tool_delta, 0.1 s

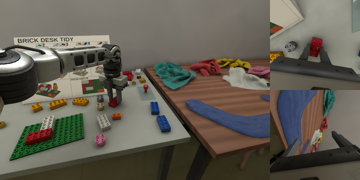R 441 203 285, 0 42 91, -44 -81 38, 110. L -90 317 458, 0 100 0, 90 0 -43, 32. Base. Head 0 30. Camera 336, 0 50 87, 100 0 0

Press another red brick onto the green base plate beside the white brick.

R500500500 L500500500500500500468 B500500500 E499500
